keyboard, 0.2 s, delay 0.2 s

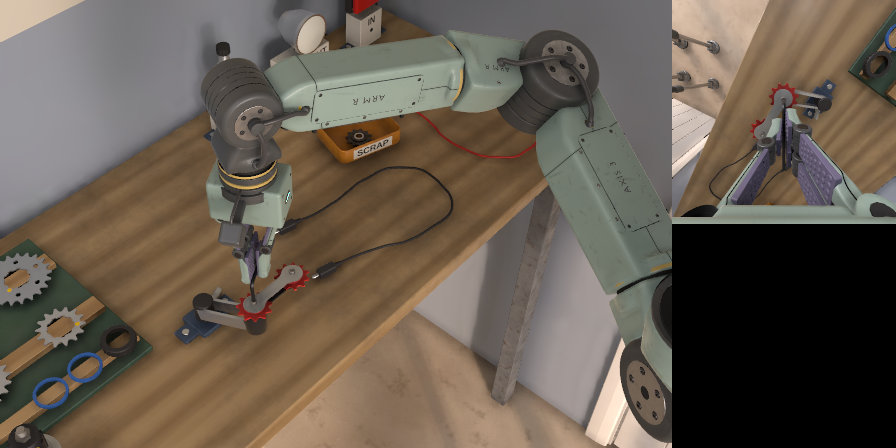R -96 815 711, 0 100 1, -98 -1 20, 3. Camera 940, 0 72 69, 100 0 0

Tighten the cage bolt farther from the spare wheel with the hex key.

> d3 s1 e8 x3
